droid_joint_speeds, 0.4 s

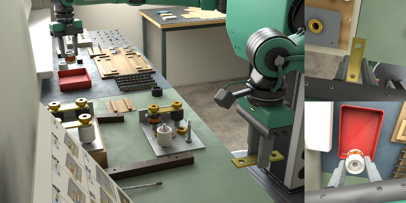R joints 93 39 -87 70 91 -94 107, 724 -316 137, 1 1 -100, -97 -23 -1, 39. L joints 115 81 -113 105 94 -91 17, 496 517 124, 0 0 -100, -10 -99 0, 25. Torso joints 489. Base. Camera 879 964 504, -32 -85 -42, -93 37 -3

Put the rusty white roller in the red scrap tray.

[-0.19, 0.04, -0.01, 0.09, -0.09, 0.17, 0.05, 0.73, 0.00, 0.00, 0.00, 0.00, 0.00, 0.00, 0.00, 0.85, 0.000, 0.000, 0.000, 0.000]
